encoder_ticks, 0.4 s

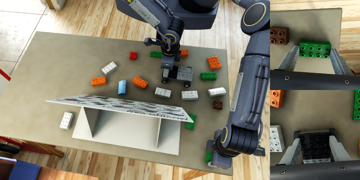R joints -19 71 28 98 -64 50 -7, 368 96 54, 0 0 -100, -99 -12 0, 57. L joints 19 75 10 38 -32 65 -91, 656 347 31, 0 0 -100, 100 4 0, 62. Torso joints 528. Base. Camera 853 164 773, -42 -20 -88, -34 94 -5
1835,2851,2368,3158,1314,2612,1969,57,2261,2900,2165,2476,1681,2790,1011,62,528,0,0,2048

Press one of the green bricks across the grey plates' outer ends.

1841,2870,2369,3148,1300,2616,1972,46,2260,2902,2166,2472,1682,2792,1010,62,527,0,0,2048
